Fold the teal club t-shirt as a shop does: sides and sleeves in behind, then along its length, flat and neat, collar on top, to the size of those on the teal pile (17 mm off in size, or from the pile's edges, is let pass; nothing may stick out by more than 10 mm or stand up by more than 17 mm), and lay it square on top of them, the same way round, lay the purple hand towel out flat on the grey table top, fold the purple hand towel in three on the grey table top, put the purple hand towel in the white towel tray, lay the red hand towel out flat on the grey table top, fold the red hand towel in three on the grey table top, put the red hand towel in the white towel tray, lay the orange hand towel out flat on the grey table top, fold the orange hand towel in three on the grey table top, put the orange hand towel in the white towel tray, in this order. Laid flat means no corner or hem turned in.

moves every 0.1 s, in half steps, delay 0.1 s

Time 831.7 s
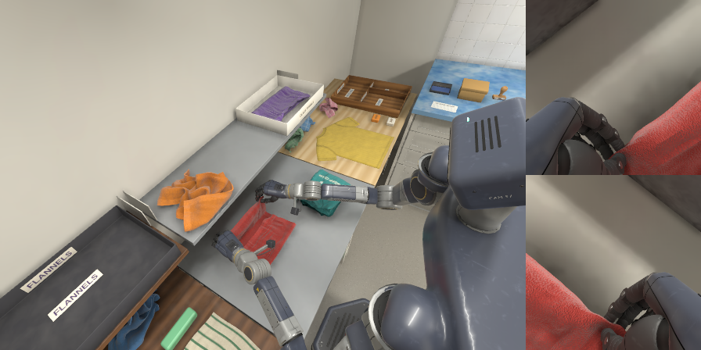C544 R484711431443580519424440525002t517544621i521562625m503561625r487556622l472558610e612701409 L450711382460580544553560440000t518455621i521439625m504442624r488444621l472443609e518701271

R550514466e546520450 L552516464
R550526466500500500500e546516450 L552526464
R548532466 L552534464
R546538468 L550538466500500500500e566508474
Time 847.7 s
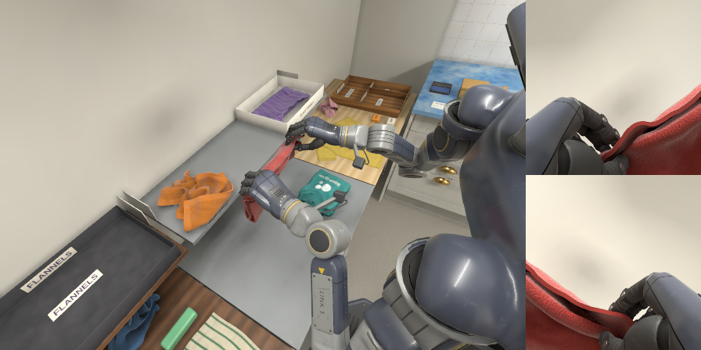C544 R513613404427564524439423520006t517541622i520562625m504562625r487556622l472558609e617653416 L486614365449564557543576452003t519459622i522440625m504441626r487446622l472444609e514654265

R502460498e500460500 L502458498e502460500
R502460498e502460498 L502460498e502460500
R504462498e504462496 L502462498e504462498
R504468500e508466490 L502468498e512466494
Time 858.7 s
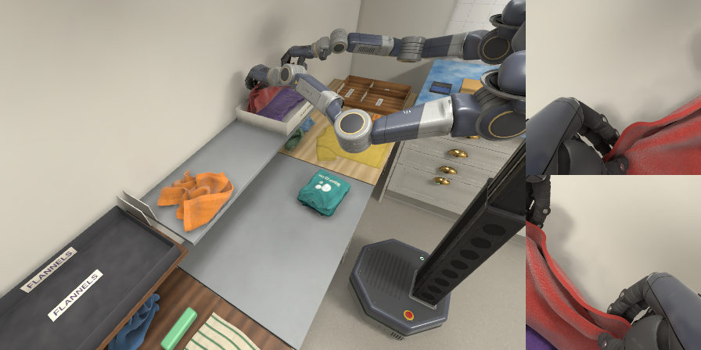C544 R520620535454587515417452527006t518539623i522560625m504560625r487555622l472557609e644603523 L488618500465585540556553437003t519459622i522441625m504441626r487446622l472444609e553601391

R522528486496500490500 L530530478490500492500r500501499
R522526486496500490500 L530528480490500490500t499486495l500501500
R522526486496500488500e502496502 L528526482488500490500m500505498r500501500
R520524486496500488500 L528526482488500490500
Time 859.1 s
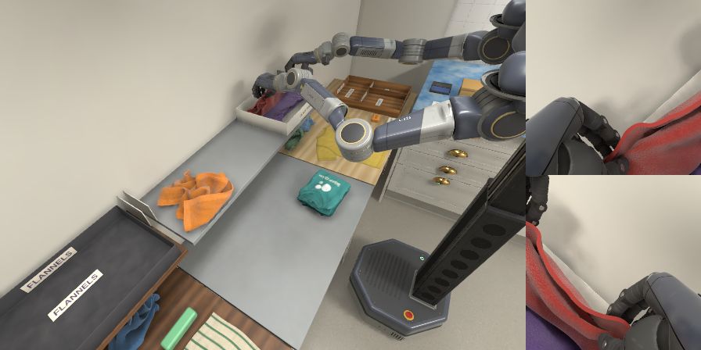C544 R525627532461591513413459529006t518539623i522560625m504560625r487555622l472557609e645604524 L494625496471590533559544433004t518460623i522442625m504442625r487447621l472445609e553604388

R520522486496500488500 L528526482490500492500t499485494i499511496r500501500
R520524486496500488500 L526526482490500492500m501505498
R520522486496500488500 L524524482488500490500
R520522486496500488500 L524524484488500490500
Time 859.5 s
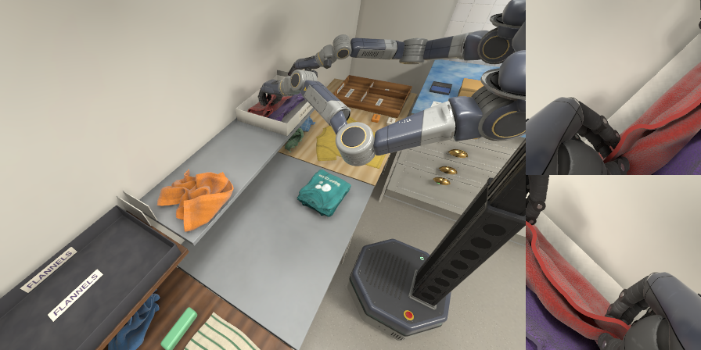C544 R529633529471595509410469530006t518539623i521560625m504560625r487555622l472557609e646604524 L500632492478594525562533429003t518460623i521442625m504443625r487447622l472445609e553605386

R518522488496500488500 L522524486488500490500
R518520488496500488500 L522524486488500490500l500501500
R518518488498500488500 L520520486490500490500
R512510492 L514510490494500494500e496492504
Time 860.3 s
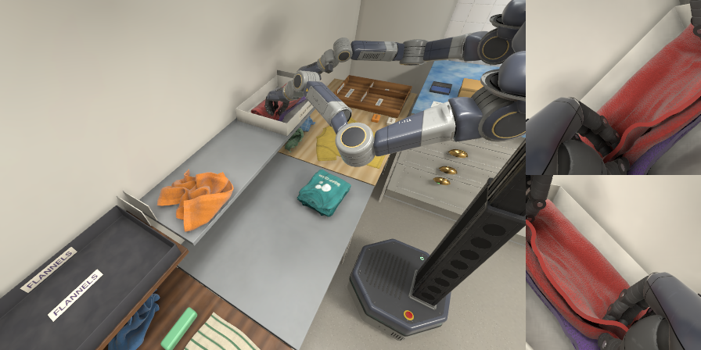C544 R533638526480598507407479531006t518539623i522559625m504560625r487555622l472557609e646605524 L505638488486598516565521427003t518461623i521442625m504443625r487447622l472446609e553605386

hold
R504498498
hold
R504502498500500496500 L504500496496500498500
R506504496498500492500 L506504496494500494500
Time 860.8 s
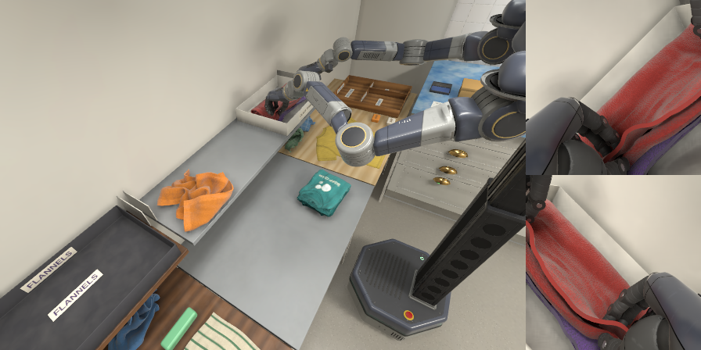C544 R533638526480598506407479531006t518539623i522559625m504560625r487555622l472557609e646605524 L505638488486598515565521427003t518461623i521442625m504443625r487447622l472446609e553604386

R506504496498500490500 L508506494494500494500m500505498
R504504498498500492500 L506504494494500494500
R504502498 L506502496
Lt499484494r500501500
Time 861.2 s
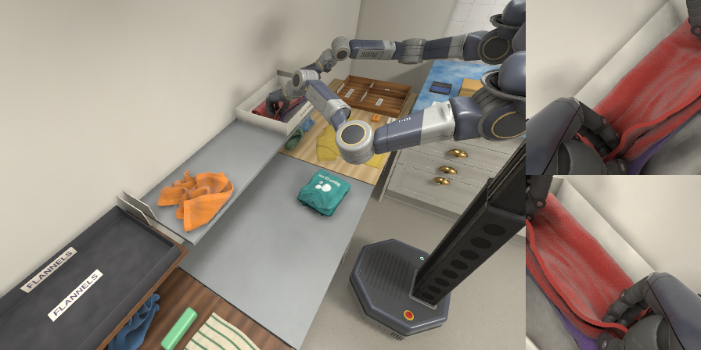C544 R534640526486599504406486531006t517539623i522559625m504560625r487555622l472557609e644604523 L506639488491599511565515426003t518461623i521442625m504443625r487447622l472446609e553604388

L504500498498500500500
hold
L502500498
hold
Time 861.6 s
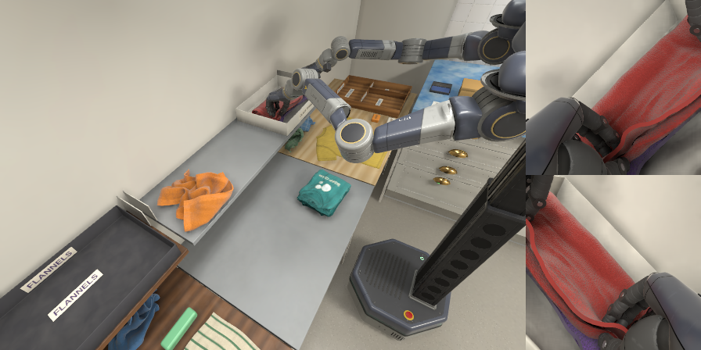C544 R534640526486599504406485531006t517539623i522559625m504560625r487555622l472557609e644604523 L507640488491599510565514426003t518461624i521442625m504443625r487448622l472446609e553603388

R504500498500500498500
L502500496498500498500t498489496i499508498m500503499r500499500l500498500
R504498498498500496500 L504498496t497501499i500500499m500498499r500493500l500493500
R506498498498500494500t499508497i499494498m500497499r500502500l500502500 L504498496496500498500t497507501i500496500m500496500r501492499l499492500
Rt498497500i499501499m500502500r500507500l500507500 L504498496496500498500t497507501m500496500r500492500l501493500
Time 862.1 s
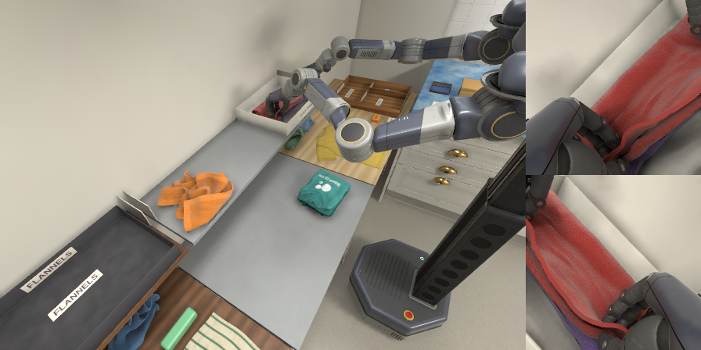C544 R535640526488599504406488531006t517539623i521559625m504560625r487555622l472557609e643603523 L507640487492599509566512425006t517463624i521442625m504441625r487444622l472442609e553603389

R506498496498500496500t498490501i500505500m500505500r501508499e492488500 L506498496496500498500t498510500i500493500m500493500r500492500l500492500
R506498496498500494500t498490502i500506501m500505501r500508500l500507500 L506496496496500496500i500494500m500494500l501494500
R506496496t498488501i500508501m500508501r500508500l500508500 L506496496t499506500i499491500m500491500r500494500l500493500
R506496494498500496500t499493500i500507500r500506500l500507500 L508494496498500498500m500496500r500495500l500495500
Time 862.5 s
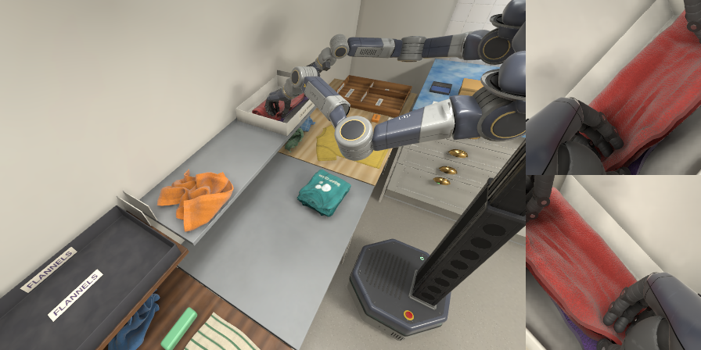C544 R536640525492600503405492531020t515529624i521565625m504564625r487564622l472565610e643601523 L508639487494600506566508425024t515472624i521434625m504434625r487435621l472433609e553602389

R508494492498500496500t500495500i500508500m500506500r500506500l500506500 L508494494496500496500t500504500i500496500m500496500r500495500l500495500
R508492492498500496500i500506500m500503500l500504500 L508492496t500505500i500497500m500497500r500495500l500495500
R508488494498500496500t500496500m500504500r500505500l500505500 L510490496498500498500m500496500r500495500l500495500
R508486494 L510486494498500498500t500504500i500498500
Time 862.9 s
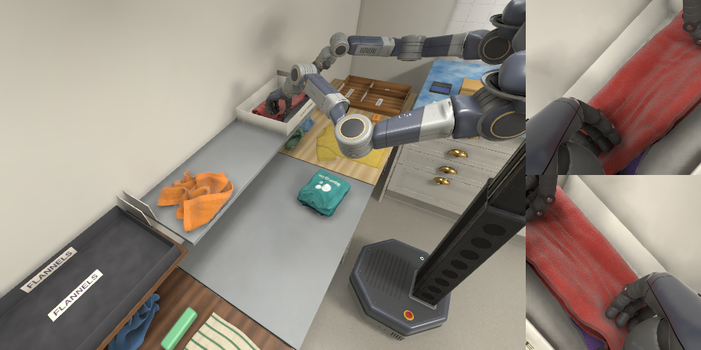C544 R537639524495600501405495532034t515523624i521574625m504571625r487571622l472573610e642600524 L509638486496600504566505425035t515478624i521428625m504428625r487428621l472426609e552601390

R508478494502500502500 L508478494500500500500
R508470494504500506500t500498500m500501500r500501500l500502500 L508468494504500504500i500499500m500499500r500499500l500499500
R510460494504500508500m500501500r500501500 L508460492508500506500
R510456494502500510500 L510456492508500508500i500499500r500499500l500499500
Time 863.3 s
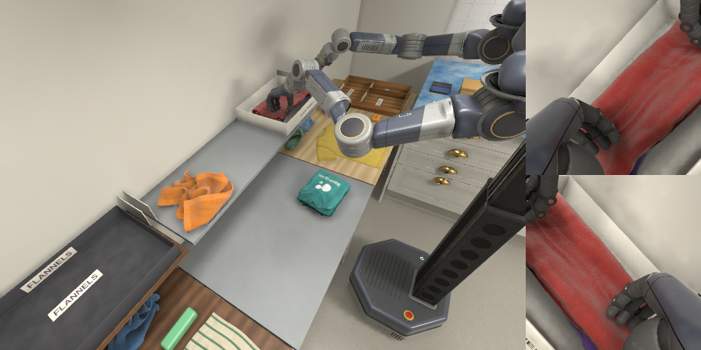C544 R538633523493600503405492531039t515520624i521574625m504574626r487574622l472577610e644599525 L510633485495600505566507425039t514480624i521426625m504426625r487426622l472424609e552600387

R510458494504500514500 L510458492510500510500e496496480
R512460494506500518500t500499500m500501500r500501500 L512460492514500512500t501501500i500499500m500499500e496498474
R514460492506500520500 L512460492516500514500
R514458490506500520500i500501500l500501500e526502512 L514458490516500514500r500499500l500499500
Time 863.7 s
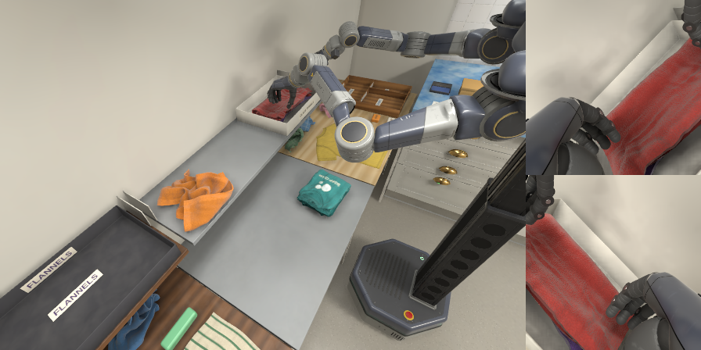C544 R539624523481598506407480531040t515519624i521574625m504575626r487575622l472577610e650600527 L512624484487598514565519426041t515481624i521425625m504425625r487425622l472423609e551600381

R516458490506500520500 L514458490516500514500t500501500
R514460492506500518500 L514462490514500512500
R508478494504500510500 L510476494510500506500
R504492498 L504492496504500502500
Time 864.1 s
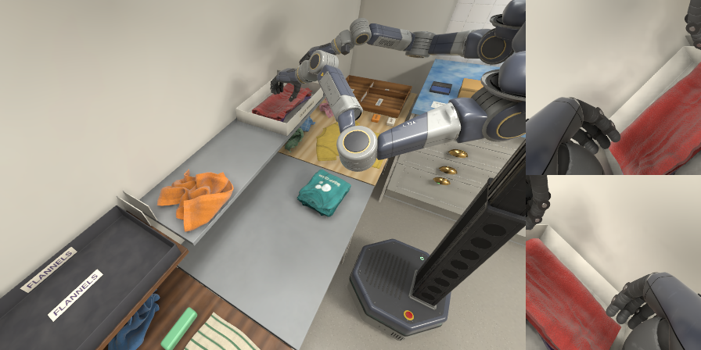C544 R542615521468594510411466530041t515519624i521575625m504575626r487576622l472578610e654600529 L514615483477594525562534429042t515482624i521425625m504425625r487424622l472422609e551602376

hold
L500502500
R502500498
L504498498
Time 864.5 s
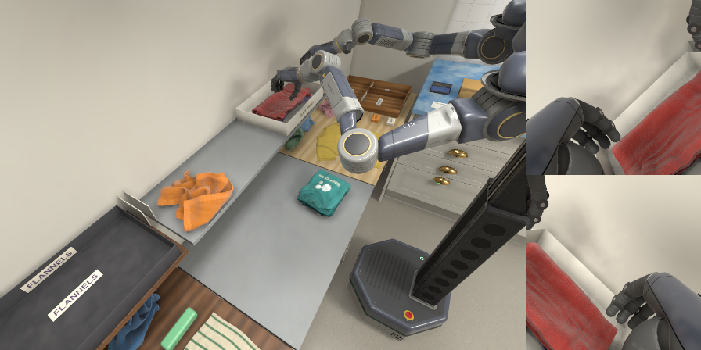C544 R542615521468594511411466530041t515519624i521575625m504575626r487576622l472578610e654600529 L514615483477594526562534430042t515482624i521425625m504425625r487424622l472422609e551602376

B500502500
B500507500
B499514500
B499522500
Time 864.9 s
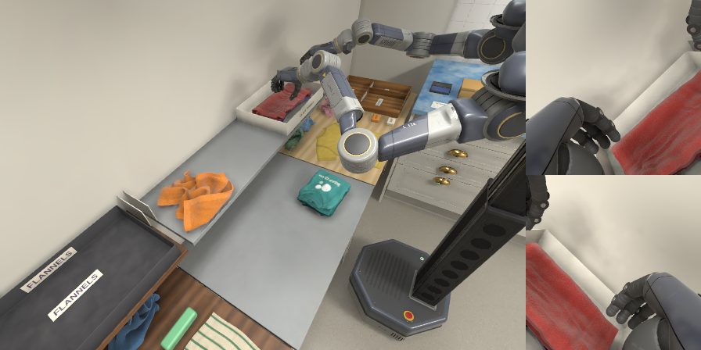C544 R541615520467594510411466530041t515519624i521575625m504575626r487576622l472578610e653600527 L513615482477594525562534430042t515482624i521425625m504425625r487424622l472422609e550602374

B499529500
B499534500
B499540500
B498546500
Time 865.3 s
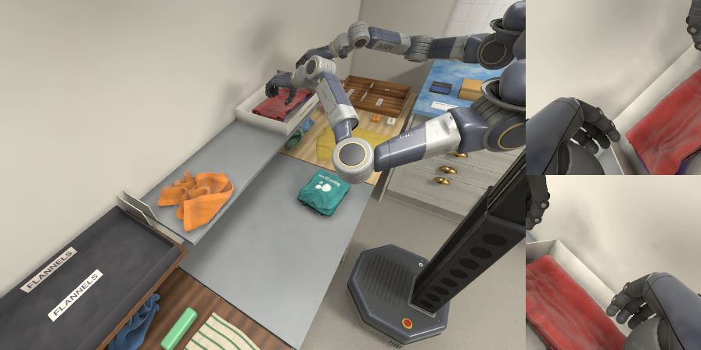C544 R532615506468594511411466530041t515519624i521575625m504575626r487576622l472578610e645600514 L505615467477594526562534430042t515482624i521425625m504425625r487424622l472422609e542602361

B498550500
B498554499
B498558499
B498561500
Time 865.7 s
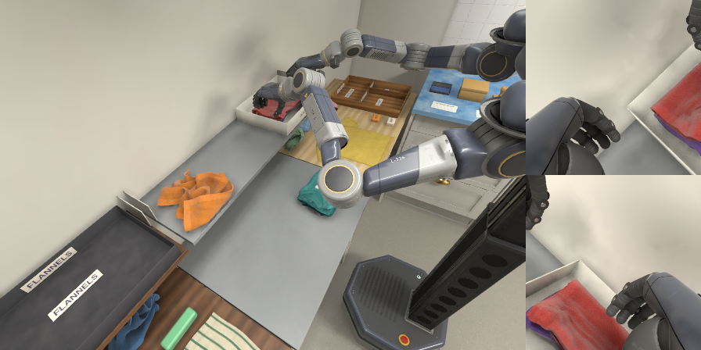C544 R522615489468594510411466530041t515519624i521575625m504575626r487576622l472578610e633601494 L495615451477594526562534429042t515482624i521425625m504425625r487424622l472422609e529602341

B498563500
B498565500
B497566500
B497566500
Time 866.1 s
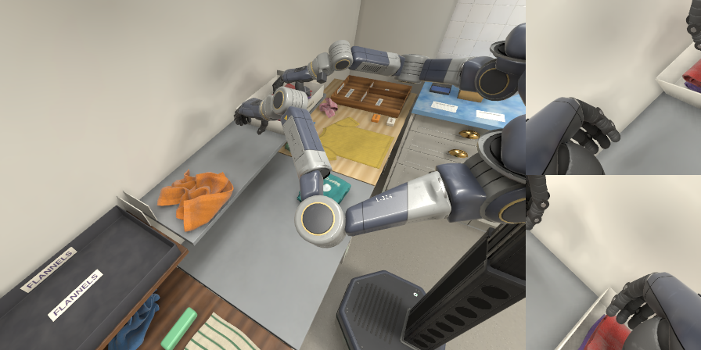C544 R507615465468594511411466530041t515519624i521575625m504575626r487576622l472578610e618601469 L479615426477594526562534430042t515482624i521425625m504425625r487424622l472422609e515602316

B498565500
B498563500
B498561500
B498558499
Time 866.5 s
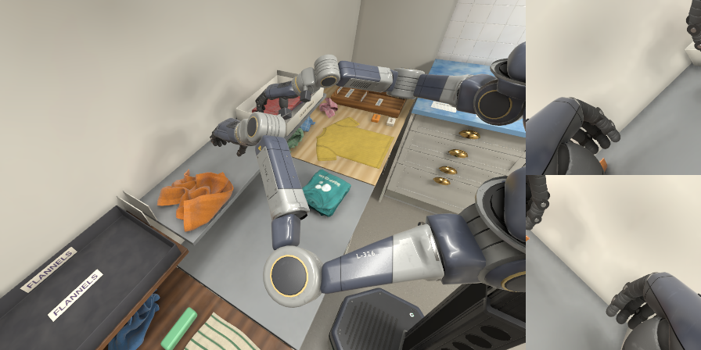C544 R491615437468594511411466530041t515519624i521575625m504575626r487576622l472578610e604601445 L463615398477594526562534430042t515482624i521425625m504425625r487424622l472422609e500602292

B498555499
B498551500
B498546500
B499540500
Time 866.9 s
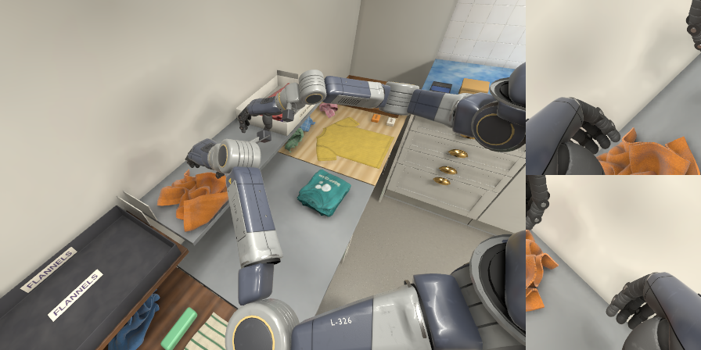C544 R480615419468594511411466530041t515519624i521575625m504575626r487576622l472578610e592600425 L452615381477594526562534429042t515482624i521425625m504425625r487424622l472422609e488602273

B499534500
B499528500
B499521500
B499514500
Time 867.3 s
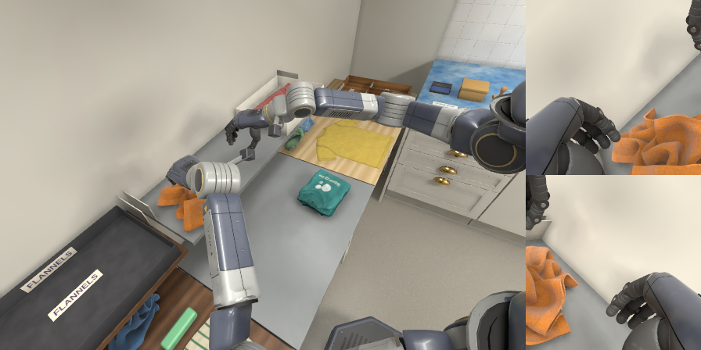C544 R473615407468594511411466530041t515519624i521575625m504575626r487576622l472578610e585601415 L445615369477594526562534429042t515482624i521425625m504425625r487424622l472422609e481602262

B500507500
hold
hold
hold
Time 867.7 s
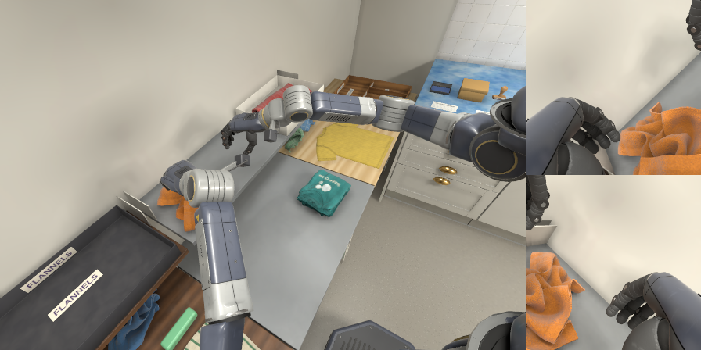C544 R471615405468594511411466530041t515519624i521575625m504575626r487576622l472578610e584601413 L444615367477594526562534429042t515482624i521425625m504425625r487424622l472422609e480602261

hold
hold
hold
hold
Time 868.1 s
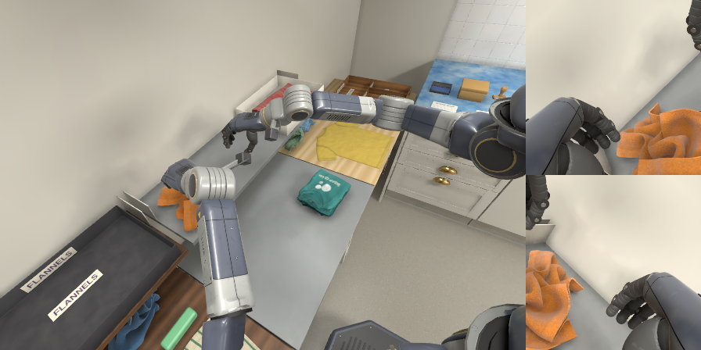C544 R472615406468594511411466530041t515519624i521575625m504575626r487576622l472578610e584601413 L444615367477594526562534429042t515482624i521425625m504425625r487424622l472422609e480602261

R506498496 B502500500
R510500494 B505499500
R514500490 B507498500
R514502488 B509498500
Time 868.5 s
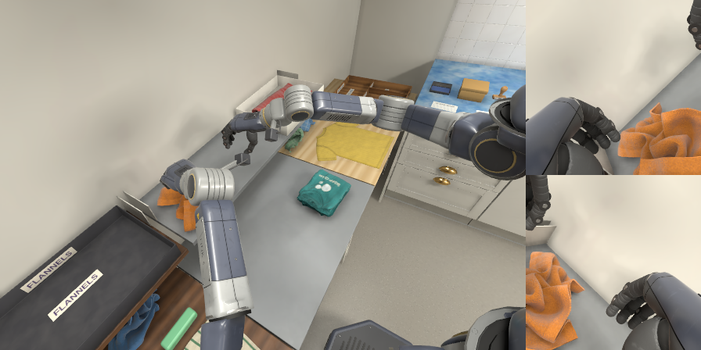C544 R472615405468594511411466530041t515519624i521575625m504575626r487576622l472578610e584601414 L442615368477594526562534429042t515482624i521425625m504425625r487424622l472422609e479602262

R516500486 B511498500
R520498482 B512498500
R522498478 B513498500
R524498478 B514498500
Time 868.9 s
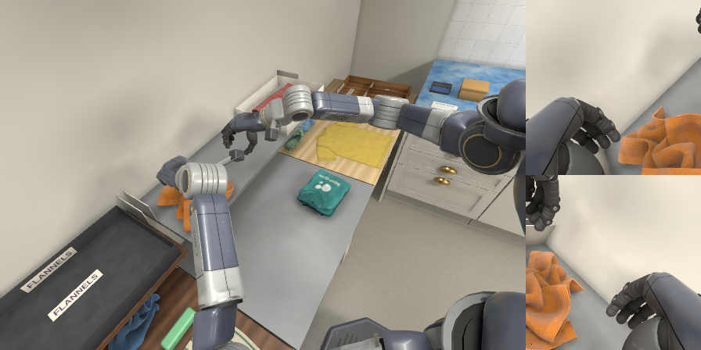C544 R472615405468594511411466530041t515519624i521575625m504575626r487576622l472578610e582603418 L439615371477594526562534429042t515482624i521425625m504425625r487424622l472422609e475602266

R524498478 B515497500
R524500478e508500502 B515497500
R524500478 B515497501
R524500480 B514497501
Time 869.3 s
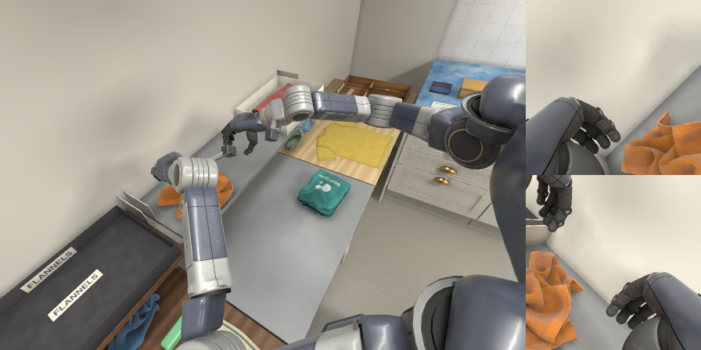C544 R472615405468594511411466530041t515519624i521575625m504575626r487576622l472578610e579604423 L434615376477594526562534429042t515482624i521425625m504425625r487424622l472422609e471602270

R522500480 B513498500
R520498482 B512498500
R518496482 B510498500
R514498486 B508498500
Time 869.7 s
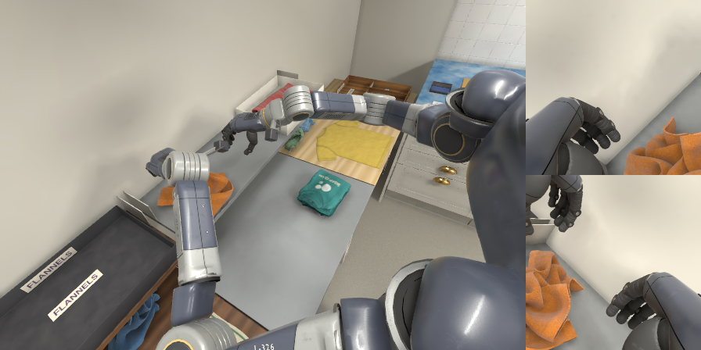C544 R472615406468594511411466530041t515519624i521575625m504575626r487576622l472578610e577605427 L430615380477594526562534430042t515482624i521425625m504425625r487424622l472422609e467602274

R512498490 B506499500
R508498492 B504500500
hold
hold
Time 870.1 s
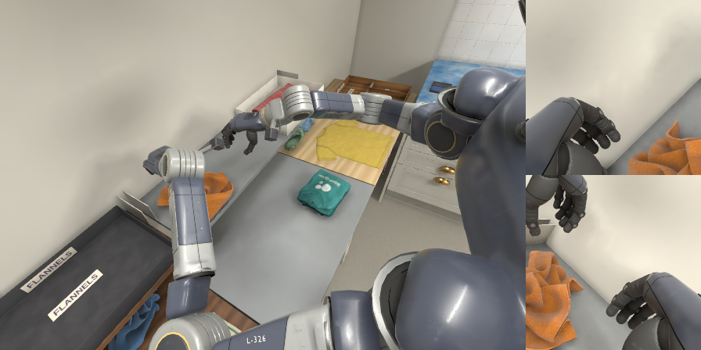C544 R472615406468594511411466530041t515519624i521575625m504575626r487576622l472578610e576605428 L428615381477594526562534429042t515482624i521425625m504425625r487424622l472422609e465602275

hold
hold
hold
hold
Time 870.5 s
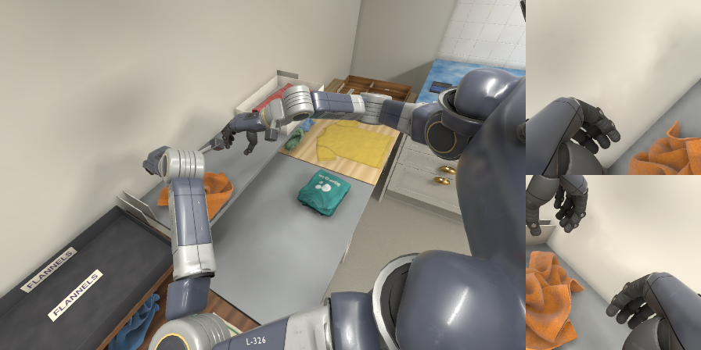C544 R472615405468594511411466530041t515519624i521575625m504575626r487576622l472578610e576605428 L428615381477594526562534430042t515482624i521425625m504425625r487424622l472422609e465602275

L502508498492496492500
L502516494484492482500
L502518494480492478500
L502518496480492478500
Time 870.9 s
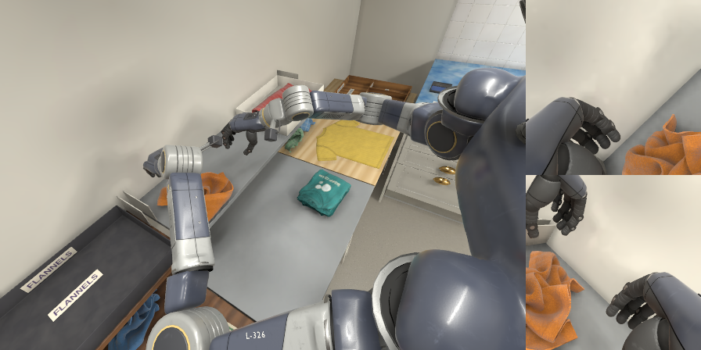C544 R471615405468594511411466530041t515519624i521575625m504575626r487576622l472578610e576605428 L428618380485597517567523430042t515482624i521425625m504425625r487424622l472422609e465599279

L504518496480492480500
L504518494480492480500
L502520494480492480500
L502520494480492480500
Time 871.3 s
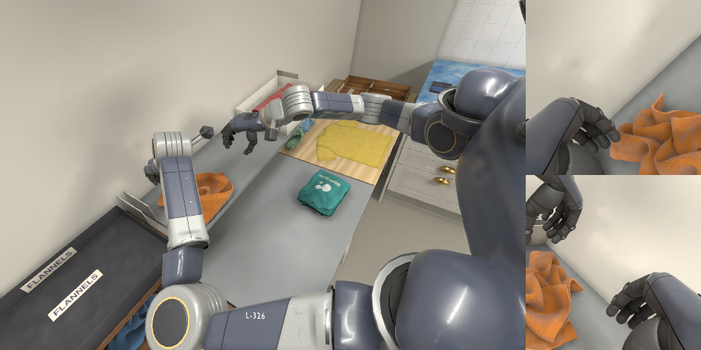C544 R472615405468594511411466530041t515519624i521575625m504575626r487576622l472578610e576605428 L429623379500600502573501432042t515482624i521425625m504425625r487424622l472422609e465594287

L502520494480492478500
L502520494480492478500
L502520494480492480500
L502518496482492482500
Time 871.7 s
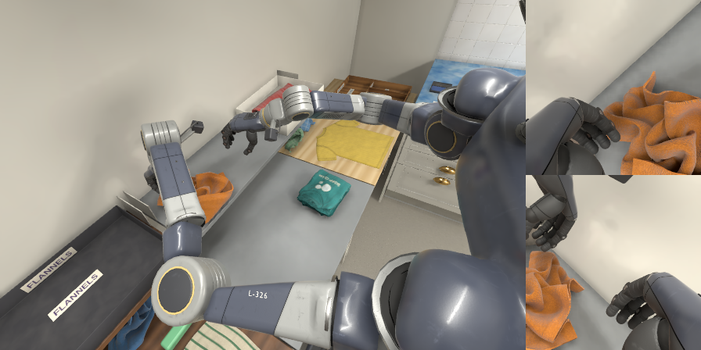C544 R472615405468594511411466530041t515519624i521575625m504575626r487576622l472578610e576605428 L430627378518598487576478438042t515482624i521425625m504425625r487424622l472422609e466590297

L502510496490496490500
hold
L502498496500500500500
hold
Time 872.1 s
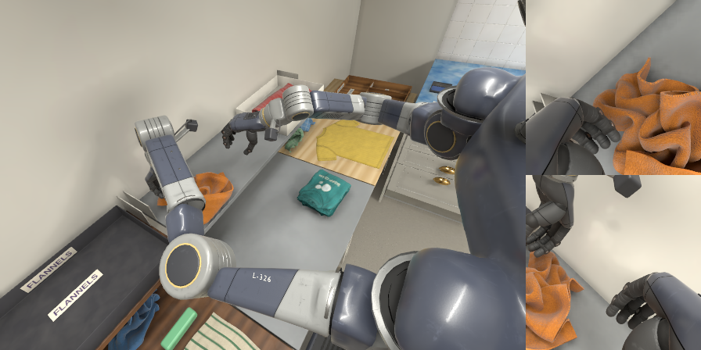C544 R472615406468594511411466530041t515519624i521575625m504575626r487576622l472578610e576605428 L430629377525595481575469442042t515482624i521425625m504425625r487424622l472422609e467589300

hold
L500516500498498498500
L498532500496498494500
L498536500494500494500
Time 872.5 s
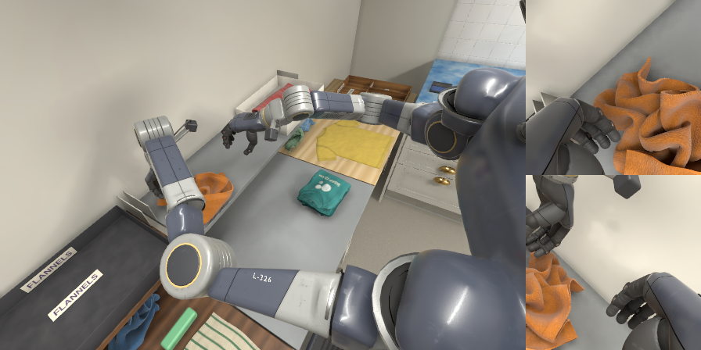C544 R472615405468594511411466530041t515519624i521575625m504575626r487576622l472578610e576605428 L430632377526594480575467443042t515482624i521425625m504425625r487424622l472422609e468590302

L498532500494498494500
L502524500494498492500
L502516498496498492500r500502500l500502500
L502508496498500496500t500495500i500502500m500501500r500506500l500506500
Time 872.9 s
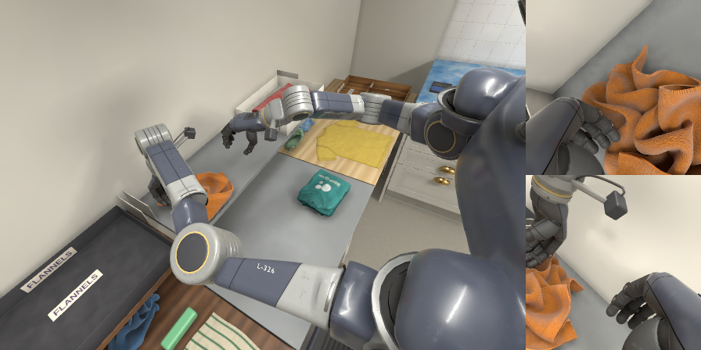C544 R471615406468594511411466530041t515519624i521575625m504575626r487576622l472578610e576605428 L429638378532592476574460445042t515482624i521425625m504425625r487424622l472422609e471589307

L504502496498500498500t500497500i500503500m500503500r500503500l500503500
L506500494498500498500t500497500i500502500m500501500r500504500l501504500
L508500494498500498500t500493499i500504500m500502500r500504500l501503500
L508500494498500498500t500501500i501500500m500500501l500503500
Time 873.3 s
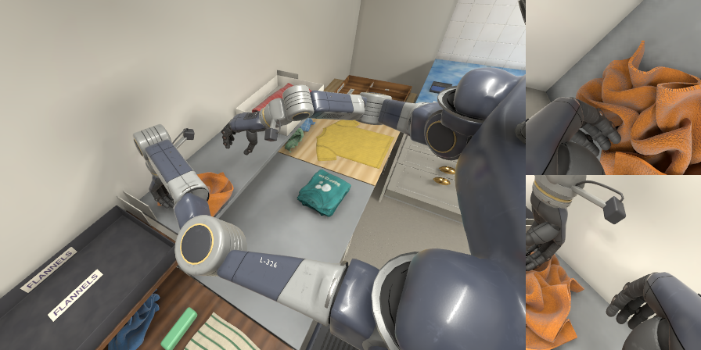C544 R472615405468594511411466530041t515519624i521575625m504575626r487576622l472578610e576605428 L430639377534590475573457446036t515478624i521428625m504427625r487429622l472428609e471589309

L508500494498500498500t500496500i500503500m500502500r500503500l500503500
L508498494498500498500t500499501i500503500m500503500r500501500l500501500
L508498494498500496500t500496500i500505500m500506499r500503500l500503500
L508500494t500496500i500505500m500505500
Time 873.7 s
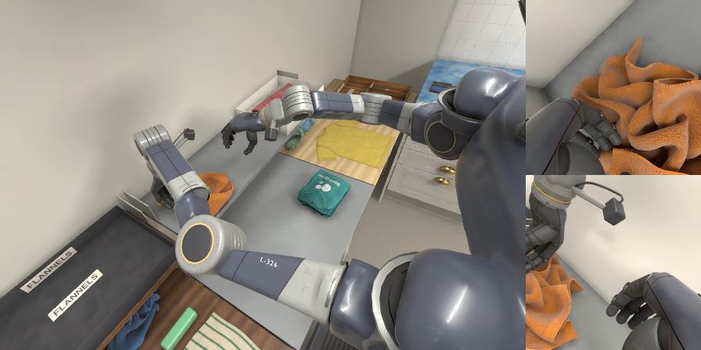C544 R472615405468594511411466530041t515519624i521575625m504575626r487576622l472578610e576605428 L431639377536589473572455447029t515475624i521431625m504429625r487433621l473431609e472589309

L508500494t500495500i500505500m500505500r500504500l500505500
L508500492i500504500m500505500l500503500
L508500492t500496500i500505500m500505500r500504500l500504500
L506500492498500498500t500496500m500505500l500503500
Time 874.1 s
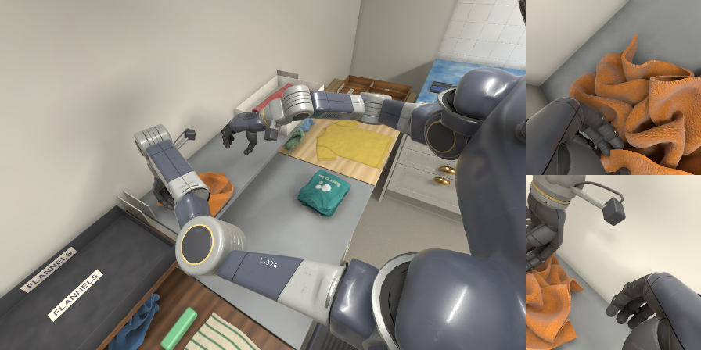C544 R472615406468594511411466530041t515519624i521575625m504575626r487576622l472578610e576605428 L432640376537589473571454447018t515470624i521437625m504436625r487437622l472435609e471590308

Lt500497499m500501500r500505500l500505500e504490508
L506498496t500492498i500504499m500502499r500505500l500505500
Lt499500500i500501500m500501500
Lt500497499i500502499r500503500l500503500
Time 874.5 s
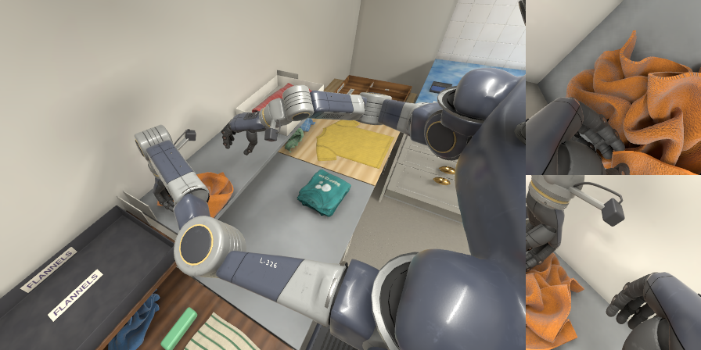C544 R472615406468594511411466530041t515519624i521575625m504575626r487576622l472578610e576605428 L433640376538588472571453448008t516463623i521442625m504439625r487443622l472441609e471589308

Lt501493498i500504499m500503500
Lt501488496i500506498m500504499r500502500
hold
Li499505499l500501500
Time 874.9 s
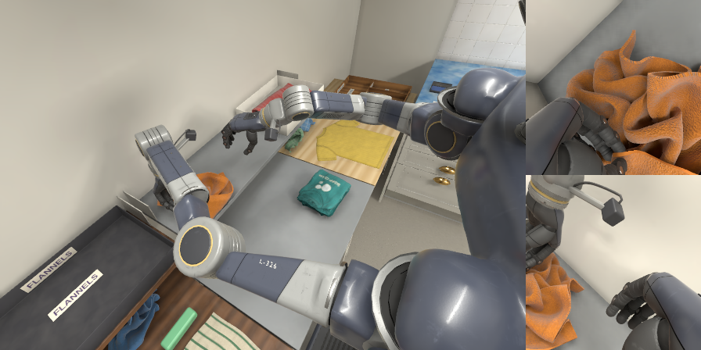C544 R472615405468594511411466530041t515519624i521575625m504575626r487576622l472578610e576605428 L433640376538588472571453448001t516459622i521444624m504442625r487446622l472443609e471589308

Lm500502499r500501500
Ll500501500
Lt501492498i500505498m500503499r500501500l501501500
hold
Li500506498r500501500l500501500
Lt501492497r500501500l500501500
Lm500504499r500501500l500501500
Ll500501500
R502502500500498498500 L504492496502500504500t501491497r500501500
R502508506500494496500 L506480494508502510500i500507498l500501500
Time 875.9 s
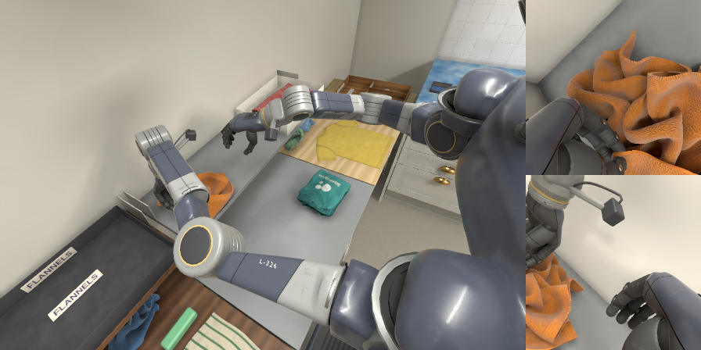C544 R472616405468594510411466530041t515519624i521575625m504575626r487576622l472578610e576605428 L433639376537588472571453447000t516459623i521444625m504443625r487448622l472446609e471590307

R502512510498490494500i500499500l500499500 L510474492512502514500
R500514510498488492500 L512472490512502514500
R500512510498488492500t500501500m500499500r500499500 L514474490512504516500i499508497m501504498r500501500l500501500
R500514510498490494500 L516476490512504516500
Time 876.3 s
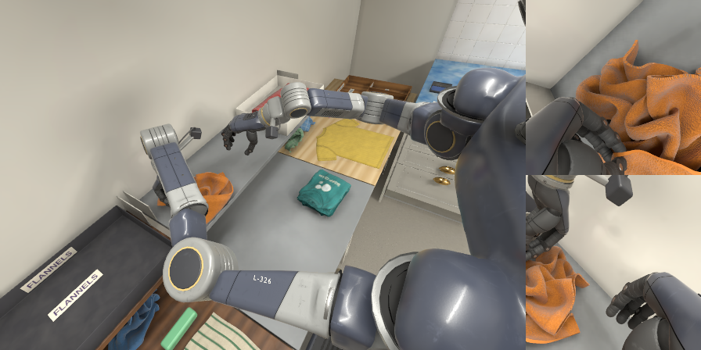C544 R472619408473596507407472522041t515519624i521574625m504575626r487575622l472577610e578605429 L434634375525595480575468442000t516459623i521444625m504443625r487449622l472447609e467593296

R500514510498488494500 L518478488514504516500e488508456
R500516508498486490500 L520480486516506518500
R498514508500486490500i500499500l500499500 L522482482516506518500
R496516506500486490500 L526482478518508518500
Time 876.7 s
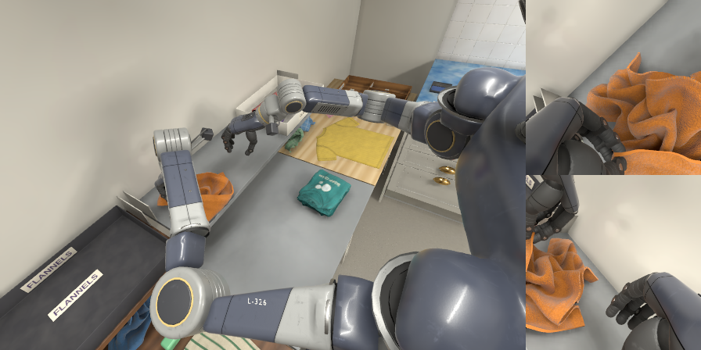C544 R471622410478597503404478514040t515519624i521574625m504574626r487575622l472577610e578604429 L437630373513599489576483437000t516459623i521444625m504443625r487449622l472447609e465596285

R496518506498486490500t500501500m500499500r500499500 L528484478518508520500
R496518506498484490500 L530490478518508520500
R496518506500484490500t500503500i500498500 L530494480518508520500
R494518504500486488500t500501500i500499500 L528498480520508520500
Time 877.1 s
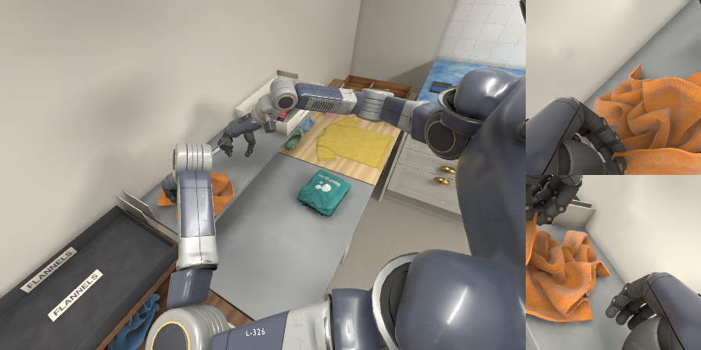C544 R470626412485599500401485503038t515520624i521573625m504573625r487574622l472576610e576603429 L443627369497600503573504432000t516458623i521444625m504443625r487449622l472447609e466603273

R490520502500486488500l500499500 L526500480520508520500
R488520502502484488500 L526502480520506520500e518536452
R488520500502484488500m500499500r500499500e470486496 L528504482520506518500e522538452
R488522500500486488500e470486494 L528504482520508518500e530544452
